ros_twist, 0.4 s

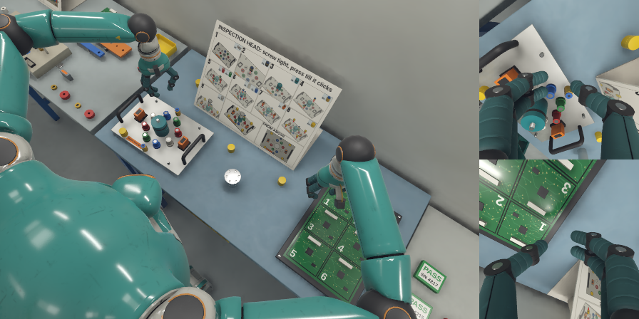R 467 -305 122, 0 0 -100, -59 81 -1, 30, tips 0 -24 145, 12 23 147, -12 23 147. L 464 293 99, -1 -4 -100, 85 -52 1, 29, tips 0 23 145, 12 -22 147, -12 -23 147. Base. Camera 99 -273 897, 36 24 -90, 60 -80 2

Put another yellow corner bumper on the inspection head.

right_twist: {linear: {x: 0.000, y: 0.000, z: 0.000}, angular: {x: 0.00, y: 0.00, z: 0.00}}
right_gripper: {position: 0.030}
right_thumb: {thumb_x: 0.000, thumb_y: 0.000, thumb_z: 0.000}
right_index: {index_x: 0.000, index_y: 0.000, index_z: 0.000}
right_middle: {middle_x: 0.000, middle_y: 0.000, middle_z: 0.000}
left_twist: {linear: {x: 0.249, y: -0.039, z: -0.035}, angular: {x: -0.06, y: 0.03, z: 0.39}}
left_gripper: {position: 0.029}
left_thumb: {thumb_x: 0.000, thumb_y: 0.000, thumb_z: 0.000}
left_index: {index_x: 0.000, index_y: 0.000, index_z: 0.000}
left_middle: {middle_x: 0.000, middle_y: 0.000, middle_z: 0.000}
cmd_vel: {linear: {x: 0.000, y: 0.000}, angular: {z: 0.000}}
